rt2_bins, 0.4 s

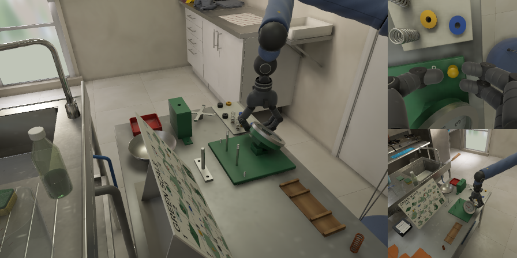R 641 -368 38, -2 0 -100, -98 22 2, 26, tips 0 -26 157, 15 23 159, -15 23 159. Base. Camera 1149 415 650, -25 -79 -55, -95 32 -3

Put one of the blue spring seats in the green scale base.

0 125 84 155 127 126 113 203 128 128 128 128 129 129 128 129 128 128 128 128
